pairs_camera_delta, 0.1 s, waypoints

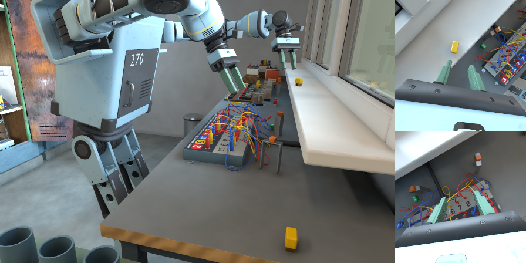R 123 -137 849, 44 90 1, -51 26 -82, 63. L 393 -279 1174, 11 99 -11, -96 7 -27, 39. Base. Camera 347, 2 -95 -32

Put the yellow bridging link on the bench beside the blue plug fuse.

R: position x=+0 y=+1 z=+0 rotation rx=+0.0 ry=+0.0 rz=+0.4 | L: position x=+25 y=+16 z=-11 rotation rx=-0.1 ry=+0.7 rz=-0.2 | base forward=-1 left=+0 turn_left=+0.0
